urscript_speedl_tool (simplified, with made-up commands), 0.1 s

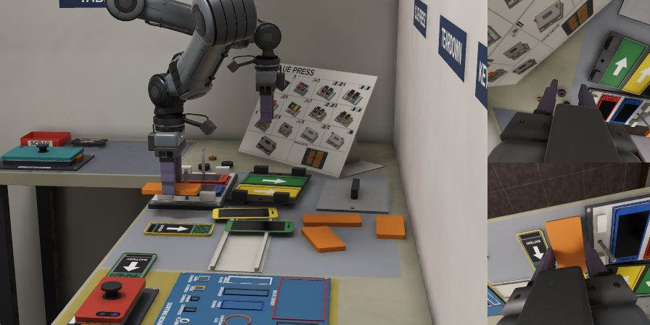R -160 484 1686, 0 100 0, 12 0 99, 55. L 56 413 2070, 0 100 0, -13 0 -99, 43. Base. Camera 556, 0 25 97, 100 1 0

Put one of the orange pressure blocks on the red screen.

right: speedl(in_tool([0.003, 0.041, -0.086, 0.00, 0.00, 0.35]), a=5)
right: rq_move(133)
left: speedl(in_tool([0.000, 0.000, 0.000, 0.00, 0.00, 0.00]), a=5)
left: rq_move(140)
set_base([0.000, 0.000, 0.00])
